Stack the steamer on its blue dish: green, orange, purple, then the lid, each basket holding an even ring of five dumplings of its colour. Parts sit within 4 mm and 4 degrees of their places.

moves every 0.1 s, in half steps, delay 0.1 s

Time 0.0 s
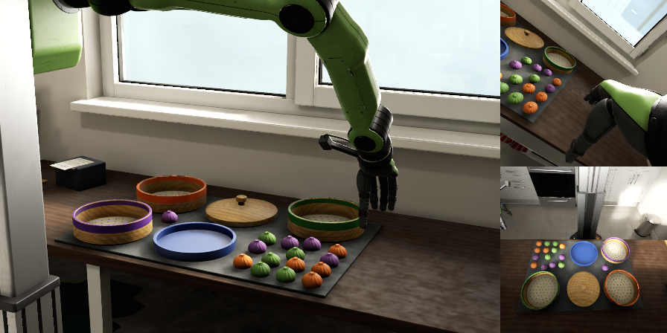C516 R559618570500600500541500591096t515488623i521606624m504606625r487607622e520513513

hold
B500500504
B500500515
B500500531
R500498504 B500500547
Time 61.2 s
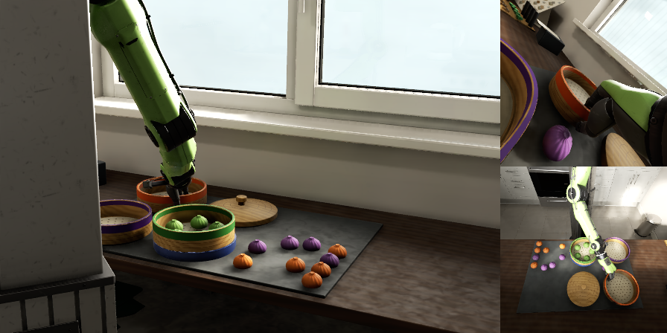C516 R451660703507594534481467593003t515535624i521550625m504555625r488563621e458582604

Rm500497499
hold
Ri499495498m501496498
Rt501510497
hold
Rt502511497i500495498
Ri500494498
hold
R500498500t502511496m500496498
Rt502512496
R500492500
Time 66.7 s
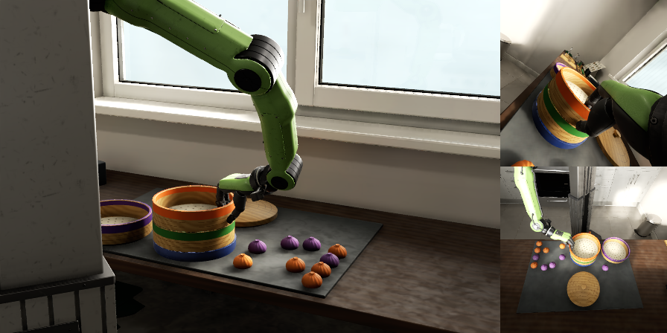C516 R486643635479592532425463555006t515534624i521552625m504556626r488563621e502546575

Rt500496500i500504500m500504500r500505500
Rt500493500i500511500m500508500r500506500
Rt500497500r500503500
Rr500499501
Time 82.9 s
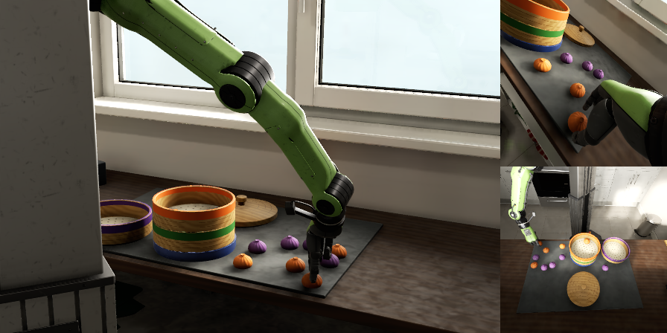C516 R534660593493599491505509599032t515515624i515579625m506544574r490540566e496554565

R500506500t500511500i500489500
R500502500t500504500i500497500r500500499
Rt500504499i500497499m500500497r500500497
Rt500506499i500495499
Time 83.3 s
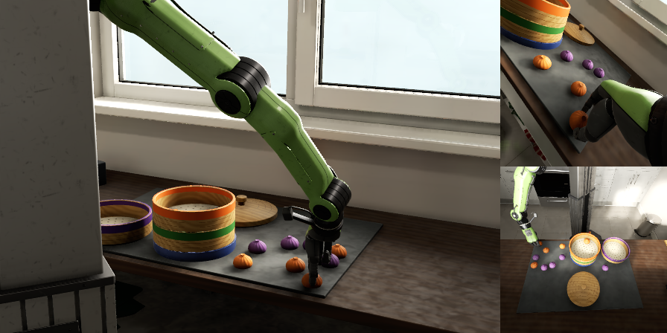C516 R534662593494599492506509599022t515522625i515573625m506543574r490540565e495555565

Rm500500497r500500497
R500498500m500500497r500500497
R503484504495500502500m500500497
R506466514489500503500i501495499m500500497r500501498
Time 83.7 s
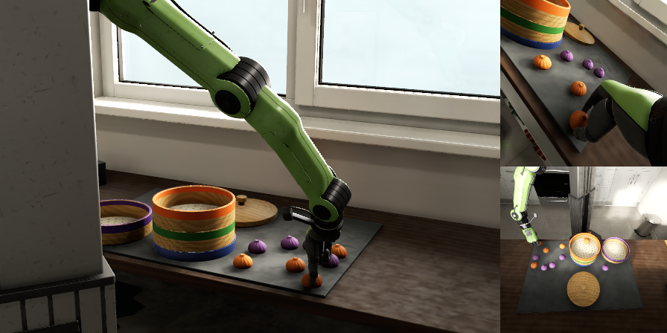C516 R534661593494599491506509599020t515523624i515572625m506544569r490540561e496554565

R507456547483504498500t500505499i501494499r500501498
R504456579481508490500
R492466602484512483500
R481476610492514480500
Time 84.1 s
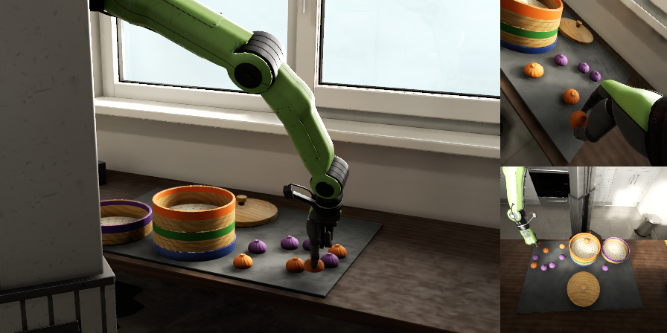C516 R535653604497598479510521597020t515523624i515571625m506544567r490541559e506538572

R468480609499516477500
R455478603502518474500
R440474593505518473500
R430468586509516475500
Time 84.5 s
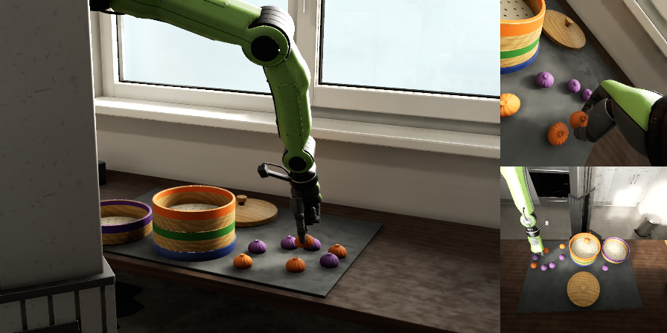C516 R528649625510597478525519595019t515523624i515571625m506544567r490541559e508531583

R425460578513516475500
R424452571515516476500
R424444564516514479500
R424438555515512481500
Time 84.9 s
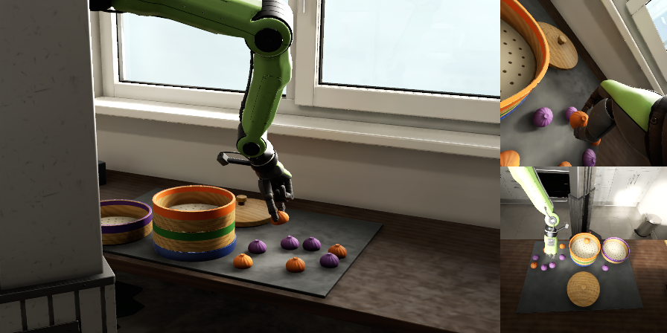C516 R513640641524596484538506592019t515524624i515571625m506544567r490541559e508529591

R419436548515510485500
R416440540515510492500
R407448531513508500500
R400462522513508509500
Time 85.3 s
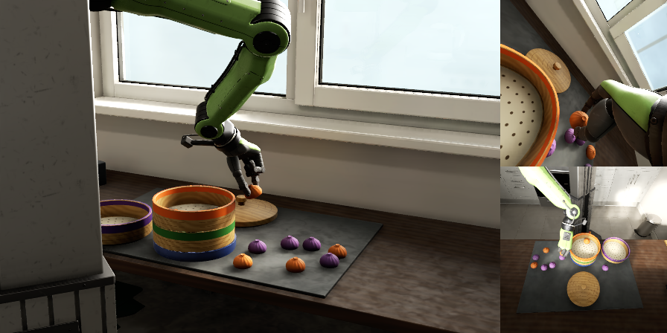C516 R497627651531595492545493589019t515524624i515571625m506544567r490541559e507533593

R396480513510508519500
R394498508508508527500
R394516503506506532500
R399528504505506534500
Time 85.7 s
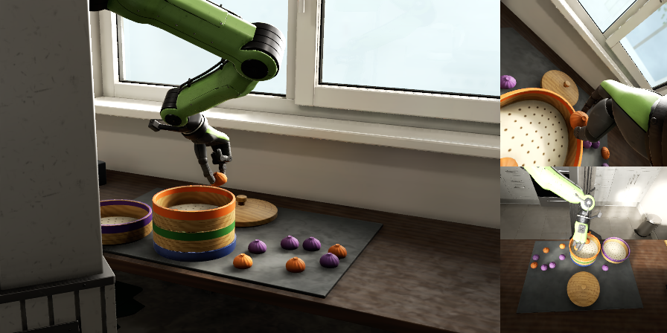C516 R474624654517599497551494586019t515524624i515570625m506544567r490541559e501549585

R410540505502504530500
R424548503500502527500
R449552503499502520500
R472552501498502512500
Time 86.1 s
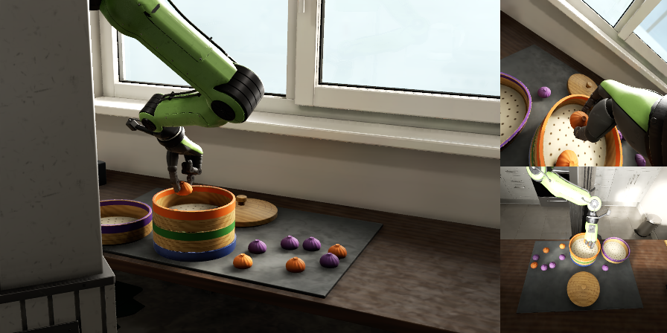C516 R456633655496600498554504584019t515524624i515570625m506544567r490541559e488565577

R489544499496500507500
R496534498498500504500
R500520500499500502500
R500510500i500497500
